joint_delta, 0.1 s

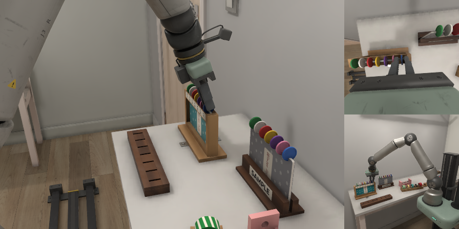R joints 67 30 25 99 -35 46 67, 390 -456 144, 0 -31 -95, -100 0 0, 16. Torso joints 472. Base. Camera -355 -192 473, 89 -21 -41, -25 -97 -4

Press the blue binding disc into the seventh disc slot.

R501501501499502501498500 B500500500
